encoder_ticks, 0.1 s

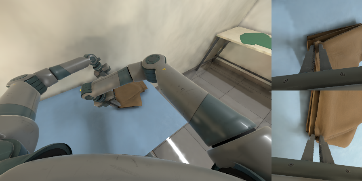R joints 84 -22 -110 85 80 -97 86, 442 171 54, 23 -37 -90, 34 -83 43, 14. L joints 65 48 -74 84 92 -67 52, 678 263 55, 9 -42 -90, 34 -84 42, 13. Torso joints 734. Base. Head 5 52. Camera 130 9 652, 61 5 -79, 9 -100 0
3005,1793,792,3011,2962,949,3027,14,2788,2589,1209,3004,3094,1280,2636,13,734,0,0,2048,2106,2641

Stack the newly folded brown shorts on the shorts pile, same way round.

3005,1793,794,3012,2960,950,3029,29,2788,2591,1209,3006,3094,1280,2636,36,734,0,0,2048,2106,2641
